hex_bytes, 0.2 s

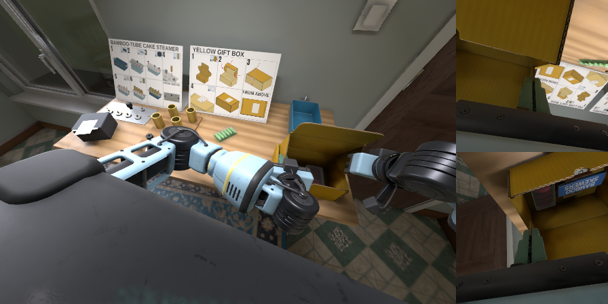R 355 373 234, 15 83 54, -95 -3 31, 3. L 176 395 287, 21 40 89, -98 2 22, 2. Base. Camera 513, 0 78 62, 100 0 0

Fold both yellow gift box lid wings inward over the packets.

82E7FA8097F278C7F4DCB82A8067FB80C79D818FEE800800800
